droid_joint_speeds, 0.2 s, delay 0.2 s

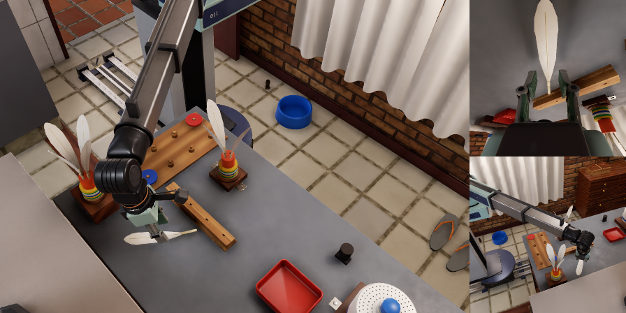R joints 53 87 219 219 13 -91 75, 624 -671 39, 15 19 -97, -79 62 0, 38. Torso joints 693. Base. Camera 1089 -887 915, -45 44 -78, 70 72 1

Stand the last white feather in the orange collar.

[0.00, -0.02, 0.002, 0.002, 0.00, 0.01, 0.00, 0.72, 0.000, 0.000, 0.000, 0.00]
